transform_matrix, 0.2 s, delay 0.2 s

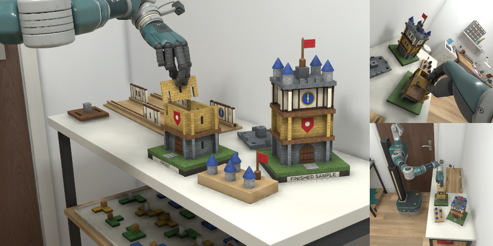R 552 -436 179, 0 -20 -98, 0 -98 20, 2, tips 15 38 125, 24 56 126, 6 55 126, -10 43 56, -22 41 51. Base. Camera -111 -1461 438, 53 80 -28, 83 -56 -4
matrix: 1.000 -0.005 0.000 0.552 -0.005 -0.979 -0.202 -0.436 0.001 0.202 -0.979 0.179; gripper: 0.002; thumb: 0.015 0.038 0.125; index: 0.024 0.056 0.126; middle: 0.006 0.055 0.126; ring: -0.010 0.043 0.056; little: -0.022 0.041 0.051
base: 0.000 0.000 0.000

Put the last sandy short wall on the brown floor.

matrix: 0.999 0.035 -0.002 0.552 0.034 -0.973 -0.229 -0.434 -0.010 0.229 -0.973 0.174; gripper: 0.000; thumb: 0.016 0.052 0.121; index: 0.023 0.051 0.124; middle: 0.006 0.048 0.122; ring: -0.010 0.044 0.056; little: -0.021 0.041 0.052
